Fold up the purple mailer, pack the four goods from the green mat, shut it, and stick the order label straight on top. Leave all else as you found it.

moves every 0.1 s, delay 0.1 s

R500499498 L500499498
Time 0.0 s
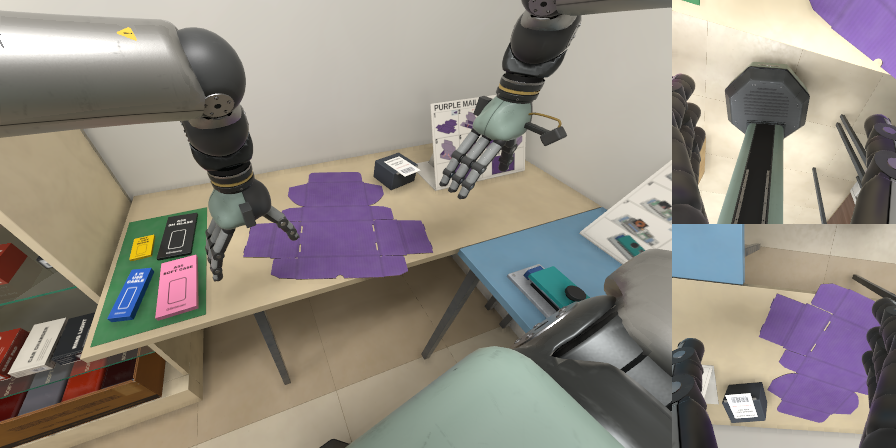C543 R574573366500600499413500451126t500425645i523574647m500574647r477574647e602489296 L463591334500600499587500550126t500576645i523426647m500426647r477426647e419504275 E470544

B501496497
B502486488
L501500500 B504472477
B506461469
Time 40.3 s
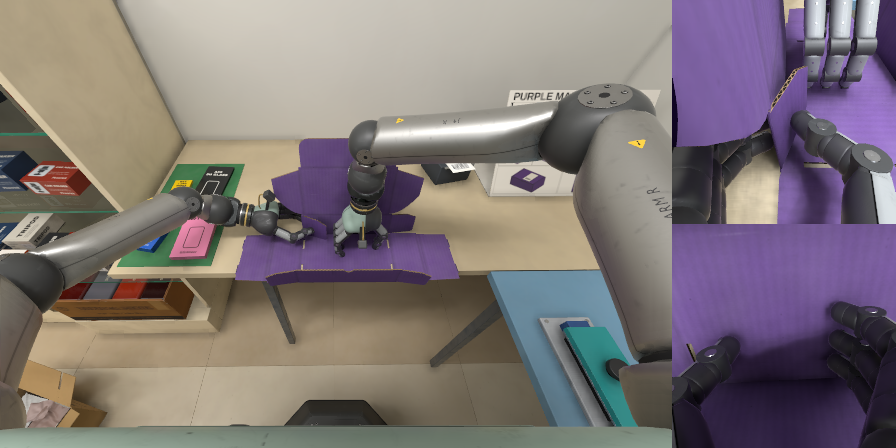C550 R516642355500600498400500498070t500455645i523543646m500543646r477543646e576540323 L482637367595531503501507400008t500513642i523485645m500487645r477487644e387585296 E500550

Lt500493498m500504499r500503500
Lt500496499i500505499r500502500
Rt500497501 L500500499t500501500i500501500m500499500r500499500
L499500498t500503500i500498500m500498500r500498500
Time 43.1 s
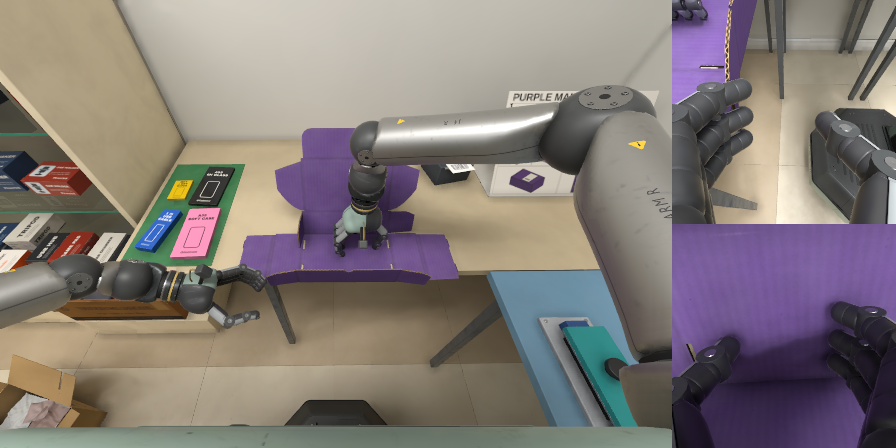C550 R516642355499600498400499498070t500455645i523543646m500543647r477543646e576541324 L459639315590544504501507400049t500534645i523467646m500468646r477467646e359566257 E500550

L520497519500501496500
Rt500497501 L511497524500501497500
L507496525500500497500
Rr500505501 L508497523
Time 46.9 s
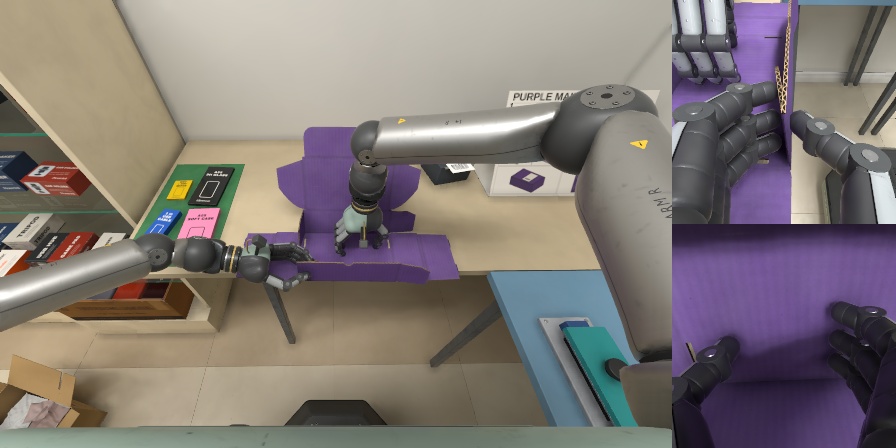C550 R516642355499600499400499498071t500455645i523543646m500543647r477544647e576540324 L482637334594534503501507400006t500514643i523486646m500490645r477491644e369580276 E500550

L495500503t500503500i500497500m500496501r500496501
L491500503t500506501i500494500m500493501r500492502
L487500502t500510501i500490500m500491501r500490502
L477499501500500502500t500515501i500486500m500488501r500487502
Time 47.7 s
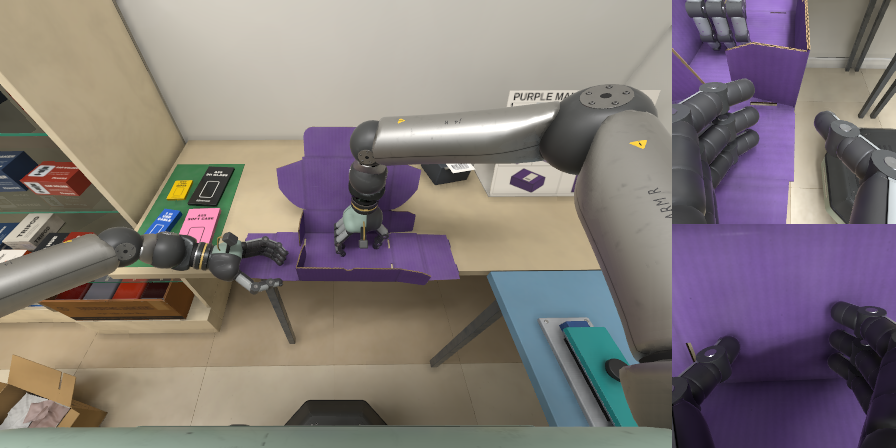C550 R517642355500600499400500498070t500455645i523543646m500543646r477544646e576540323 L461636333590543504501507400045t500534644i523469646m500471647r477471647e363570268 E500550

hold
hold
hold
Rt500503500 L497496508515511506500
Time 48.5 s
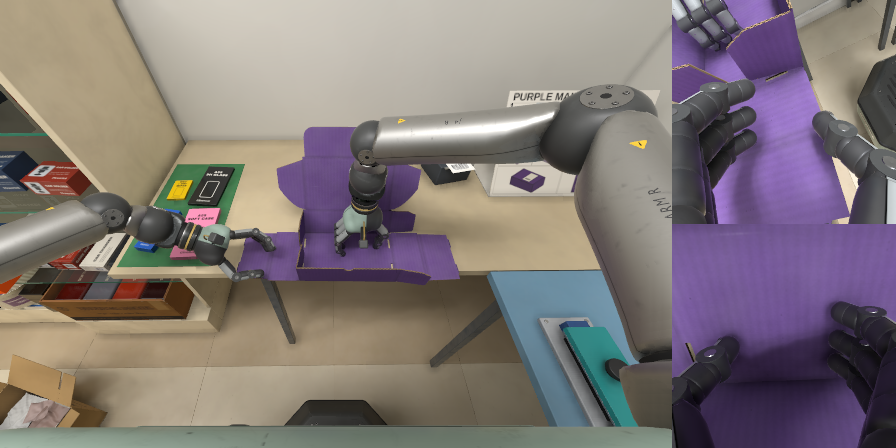C550 R516642355499600499400499498070t500455645i523543646m500543646r477543646e576540323 L455633341581559499463549421044t500532645i523470646m500470647r477470647e365565276 E500550

L493491520535525513500
L494492519535526513500
L494493520534526513500
L495494523532524512500
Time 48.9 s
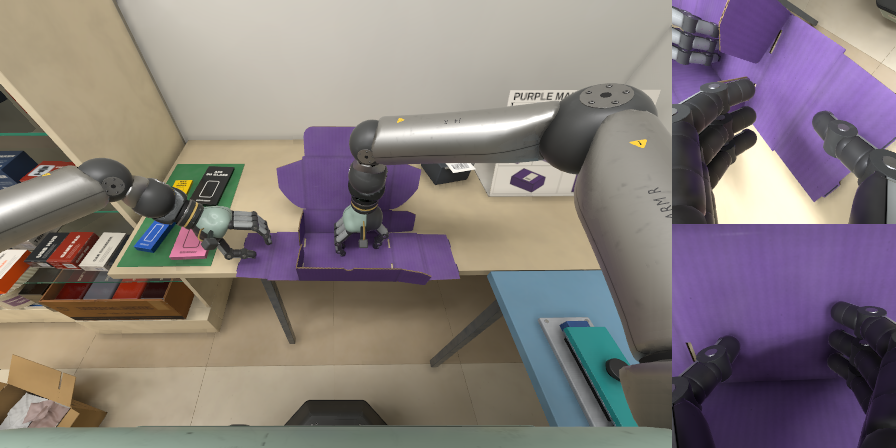C550 R517642355500600499400500498070t500455645i523543646m500543646r477543646e576540323 L452630350568573505430567475044t500532645i523470646m500470647r477470647e367560282 E500550

L496498526528520510500
Rm500499501r500504502 L499506534519513507500
L502512540510507504500e520501529
L504516536
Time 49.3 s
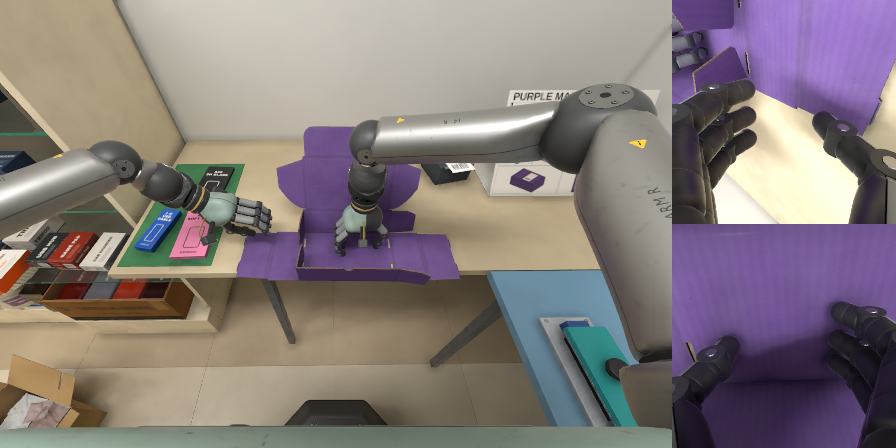C550 R516642355500600499400500498070t500455645i523543646m500543647r477543647e576540323 L451633365562577512422562511044t500532645i523470646m500470647r477470647e373559290 E500550

L503516528
Rt500504500 L502515512
L501511499
Rm500499500 L500506491
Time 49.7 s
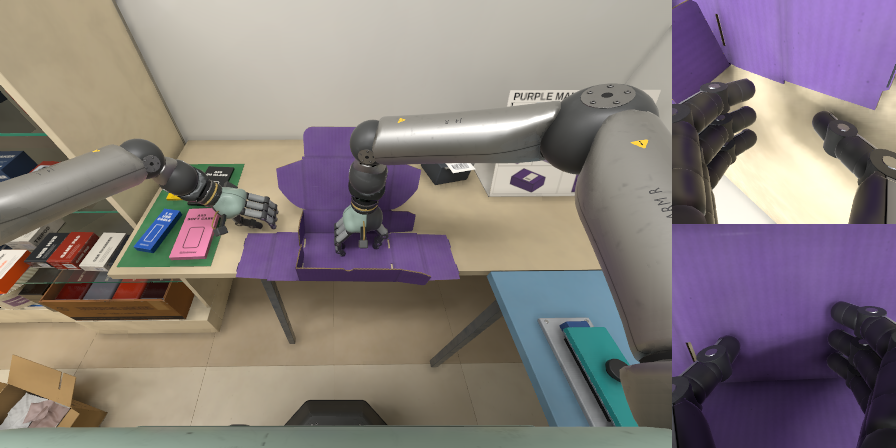C550 R516642355499600499400499498070t500455645i523543646m500543647r477543647e576540323 L451639371562577513422561512042t500530644i523470646m500470647r477470647e377561296 E500550

Rr500504501 L499502487t500501501
L499491489t500503501
L499480490500500500500
L498478480
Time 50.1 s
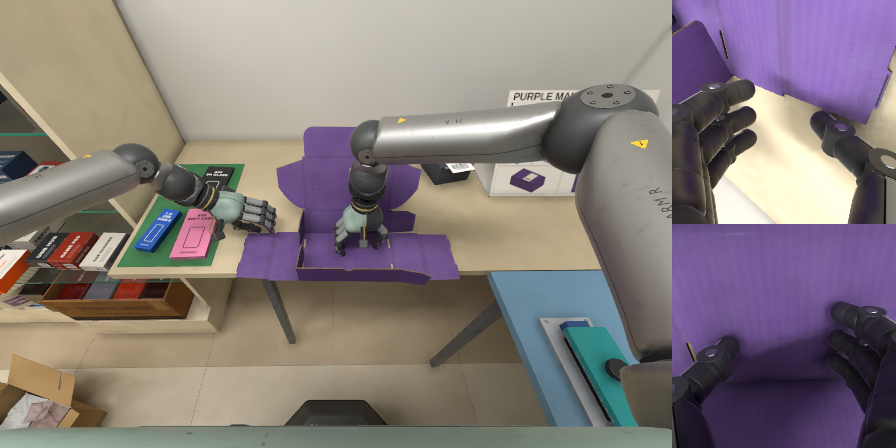C550 R516642355499600499400499498070t500455645i523543646m500543647r477543647e576540323 L451635367562577513422561512043t500531645i523470646m500470647r477470647e374560292 E500550

L497484465
Rt500504500 L495490454
L495496448
L496498445
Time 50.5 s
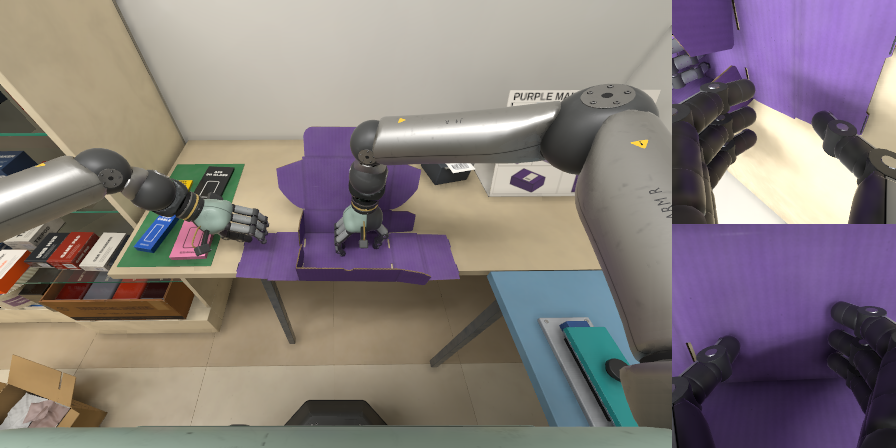C550 R516642355499600499400499498070t500455645i523543646m500543647r477543647e576540323 L449630348562577514421561512044t500532645i523470646m500470647r477470647e364558277 E500550

L496498449
Rm500499499r500504500 L498499468
hold
hold
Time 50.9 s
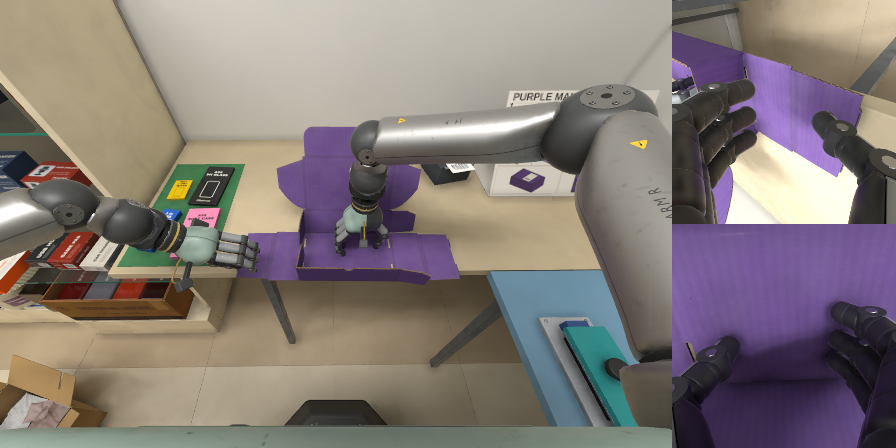C550 R517642355500600499400500498069t500455645i523543646m500542646r477544646e576540324 L447630335562577514421561512044t500532645i523470646m500470647r477470647e360557266 E500550

Rr500503501
hold
R500510493t500504500i500499501m500500501
R500510492498498500500
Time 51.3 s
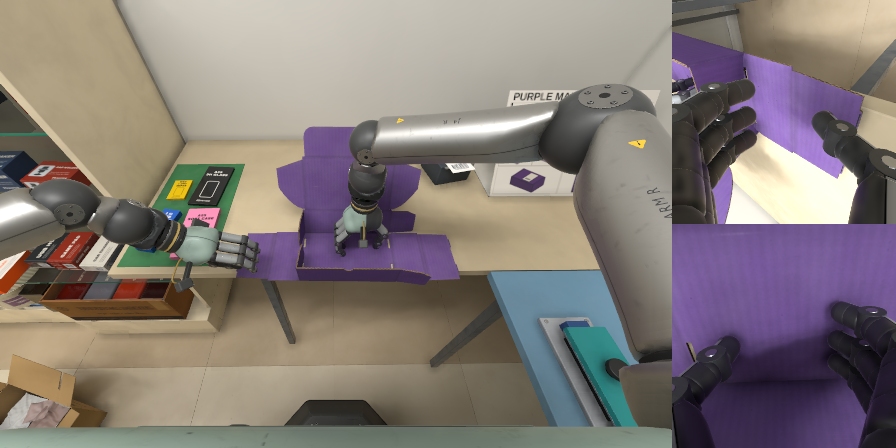C550 R516642355500600499400500498069t500455645i523543646m500542646r477544646e576540323 L447630335562577513422561512044t500532645i523470646m500470647r477470647e360557266 E500550

R501510490m500501501r500502502
R501510489498497499500
R501511489i500499500
R501511490498498499500
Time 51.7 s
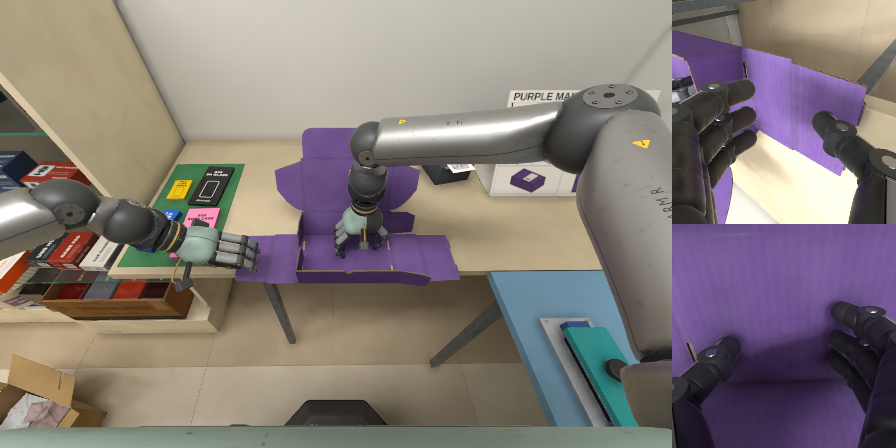C550 R516642353499600499400499496069t500456645i523544647m500543647r477544647e577540323 L447630334562577513422561512044t500532645i523470646m500470647r477470647e360557266 E500550

R502511491m500501500r500501501
hold
hold
Rr500500501 L498509482500500494500m500499500r500499500
Rt500502500i500498500 L495520468500500488500
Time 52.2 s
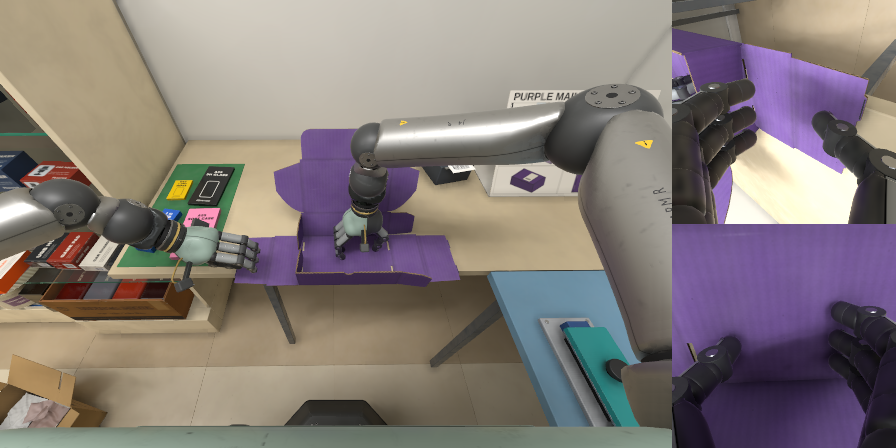C550 R516642353499600499400499495069t500456645i523544647m500543647r477545647e577540323 L448630334563577513422562512044t500532645i523470646m500470647r477470647e359557263 E500550

Rr500499501 L496531476500499491500
L500535495
Rr500499501 L503522512500500499500e505507518
Rt500501501r500498501 L504502521t500503501
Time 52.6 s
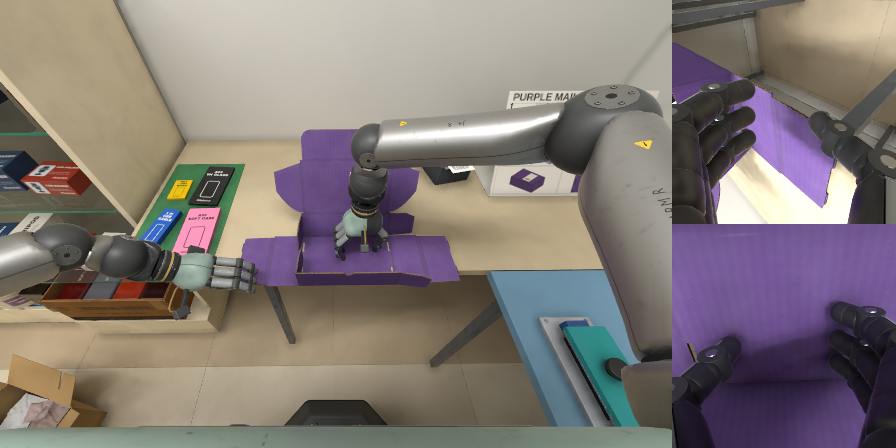C550 R516642353499600499400499496069t500456644i523543647m500543647r477545647e578540324 L446643327570570513429569511043t500530644i523470646m500469647r477470647e359560262 E500550

L505474517
Ri500499499 L508457505
L514450500
Rr500497501 L521451499
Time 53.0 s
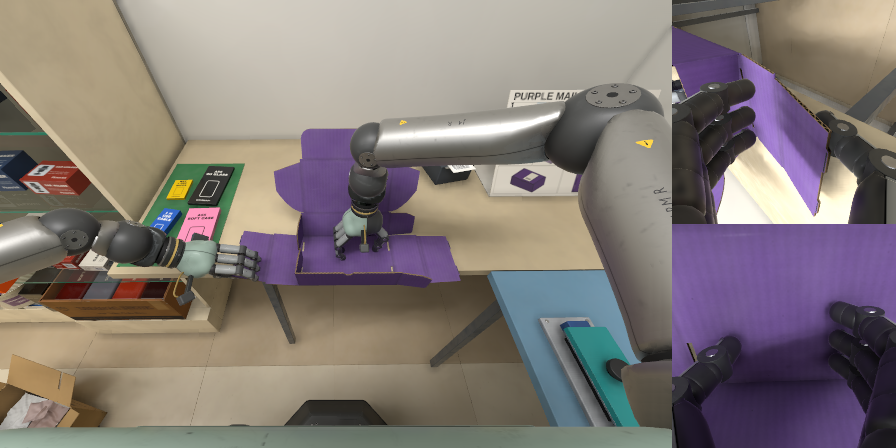C550 R516642352499600498400499496069t500456645i523542646m500543647r477544647e578540323 L449631332571569514429570511045t500533645i523470646m500469647r477470647e359556262 E500550

Ri500501500 L529455500
Rt500500501 L536459500t500499499
Ri500501501 L542467500t500498499
L547474500
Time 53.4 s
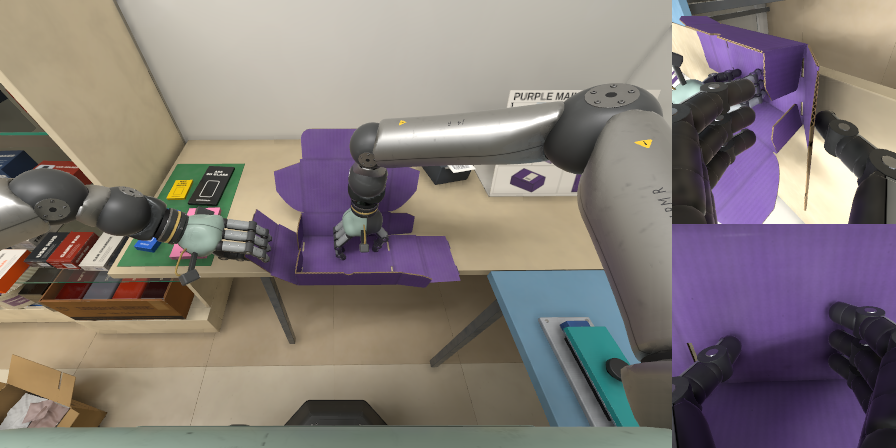C550 R516642352499600498400499496069t500456645i523542646m500543647r477544647e577540323 L462612332571570514429570511047t500534645i523470646m500469647r477470647e361554270 E500550

Rr500496501 L551481501e518498540
L549488501t500498500e521499541
L532494499t500498500e515501527
Rt500499500 L507499499t500499500m500502500r500502500e503500506
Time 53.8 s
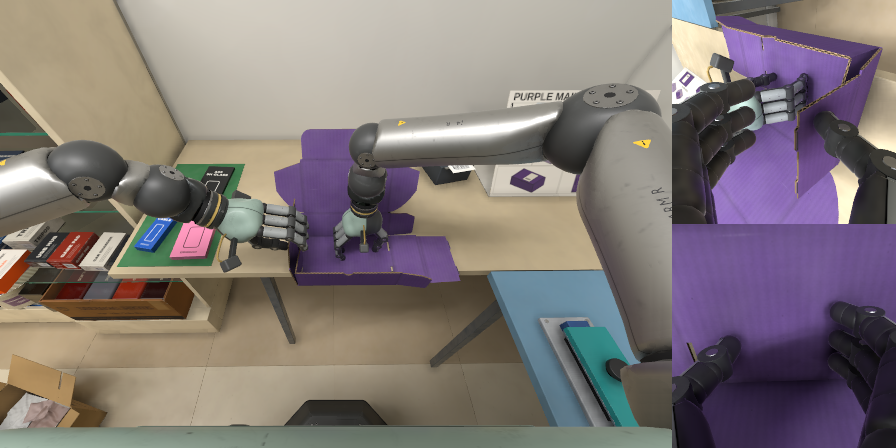C550 R516642352500600498400500496069t500456645i523543647m500543647r477544646e577540323 L482605333570570513429570511046t500533645i523470646m500469647r477470647e368554285 E500550

L481503500t500501500i500504501m500505500r500504500
Rr500496501 L461506501i500506501m500506500r500506500
L453508504500501499500t500501500i500509500m500505500
Rr500496501 L452509507499501498500i500505500m500505500r500505500
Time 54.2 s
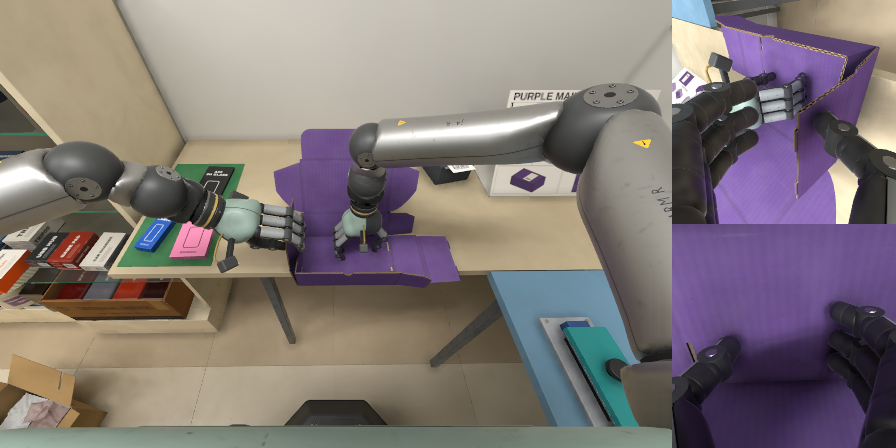C550 R516642352499600498400499496070t500456645i523542647m500543647r477544646e577540323 L472607333571569514429570511041t500533645i523473647m500474647r477474647e362553274 E500550

Rr500496501 L453510510499500497500i500505500m500505500r500505500
L455510511499501496500t500497500i500501500m500501500r500501500
Ri500501499 L456510512498501496500t500488498i500505499m500504499r500504499
Rr500495501 L456511512498501496500t500478494i500510497m500509497r500509497
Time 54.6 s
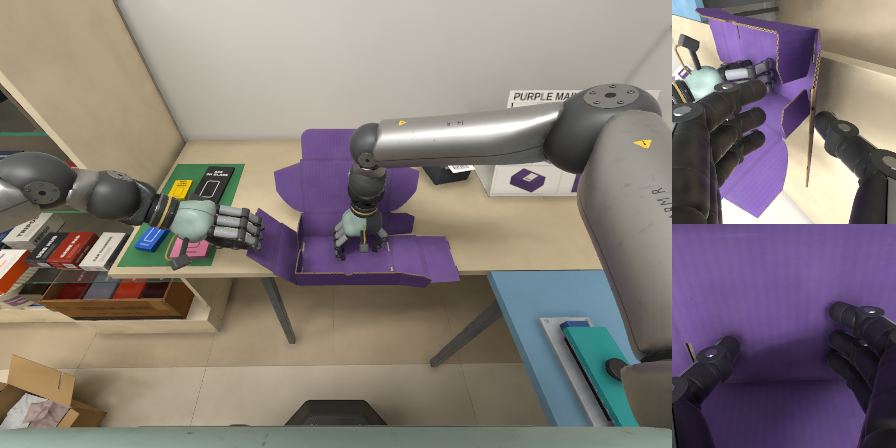C550 R516642352499600498400499495070t500456645i523542647m500543647r477544646e577540323 L451611337575565512434574511037t500532645i523478647m500478647r477478647e359554263 E500550

L457514511499501495500t500499500i500501500m500502500r500502500
Ri500501500 L462519509499501495500t500502502
L470529506499501494500t500503503
L478536503500500494500t500497500i500501500m500501500r500501500
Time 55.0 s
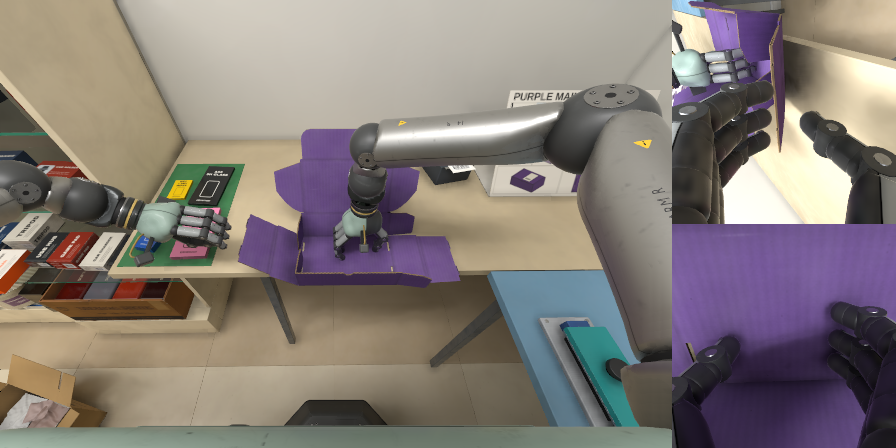C550 R516642352499600499400499495070t500455645i523543646m500543647r477543646e578540323 L433618342580559509440579511026t500525644i523481646m500481646r477481646e359556262 E500550

L489525501500500496500t500487496i500507498m500506498r500506498
Ri500499500 Lt500499500i500499500m500499500r500499500
Lt500501501
L501499499
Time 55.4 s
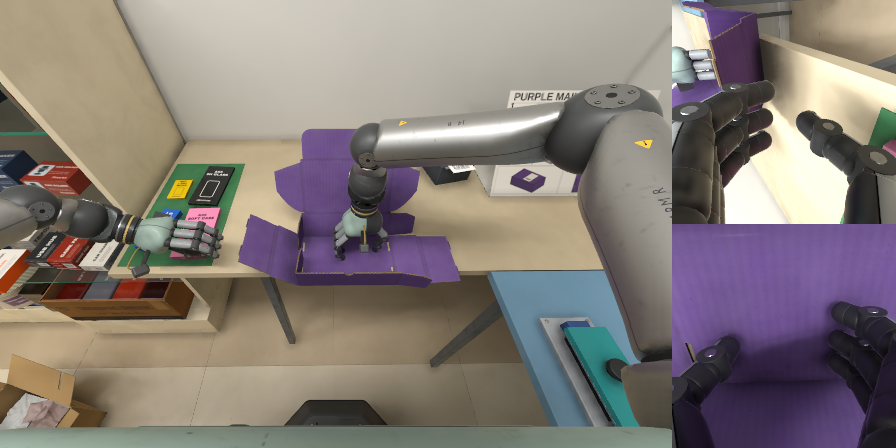C550 R516642352499600498400499495070t500455645i523543646m500543647r477543646e578540323 L428627342583555509444582511018t500519643i523483646m500483645r477483645e359558263 E500550

Lt500502501m500498501r500498501
hold
R503504497499500499500t500497500i500502500m500504500r500498501 L511492500497500502500t500501500i500499500m500499500r500499500e502495505
R503491499500502499500t500496500 L528479500492500506500m500499500r500499500
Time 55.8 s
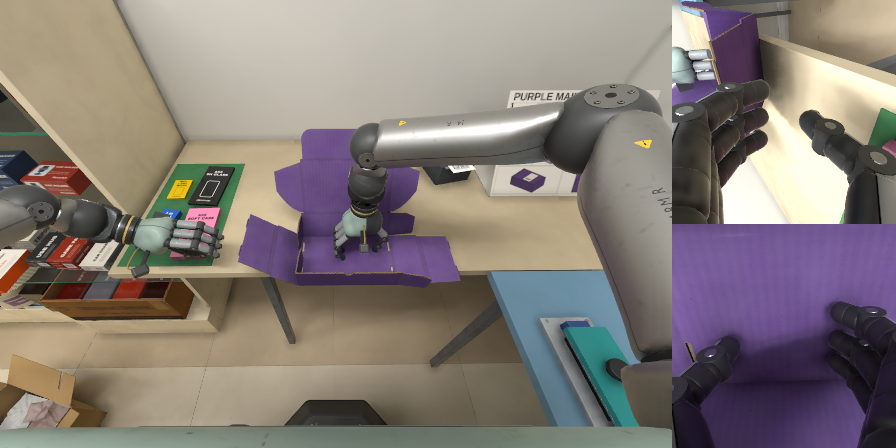C550 R516642352499600499400499496070t500455645i523543646m500543647r477543647e578540323 L428627342583555509444582510024t500522645i523480646m500480647r477480647e359557263 E500550

R503474499501503501500t500504500i500496500m500496500r500495500 L538477500490500507500t500499500i500501500m500501500r500501500
R503457496502502503500t500509500i500492500m500491500r500494499e512468492 L537486498492500505500t500495499i500502500m500503500r500503500
R509455492501501506500t500512500i500488500m500488500r500491499e522464487 L530499497496500503500t500499500i500499500m500501500r500501500
R517458490500500509500t500512500i500488501m500488500r500490500e538475482 L526510498498500501500t500496499i500502500m500502500r500502500
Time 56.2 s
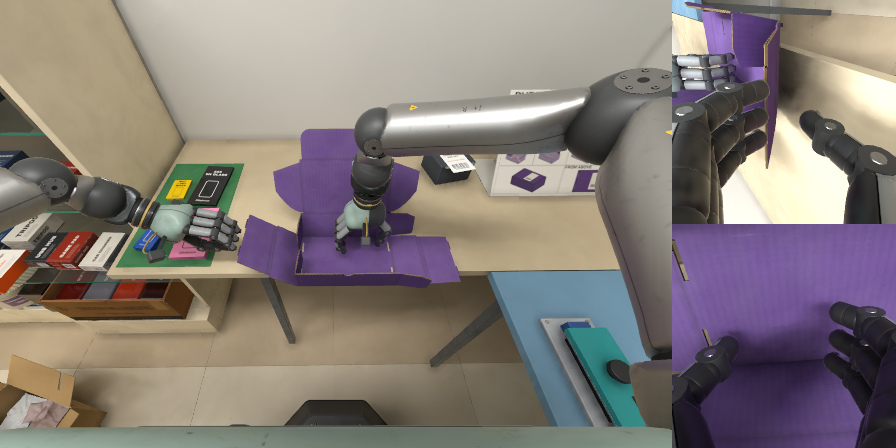C550 R517629351496600501400496499064t500458645i523539646m500540647r477538647e584529319 L443620341578563501437578500021t500520644i523481646m500481646r477481647e361556270 E500550

R529470490499500512500t500510500i500495500m500494500r500495500e557493476 L519513499t500500501i500501500
R543481492499500516500t500505500i500496500m500495500r500495500e570507467 Lt500497500i500504500m500505500r500505500
R550489494499502519500t500501500i500499500m500499500r500499500e575515457 Lt500497501i500504500
R550490496499505521500t500505499i500496500m500496500r500496500e569521451 L501499499t500496500i500504500m500505500r500505500
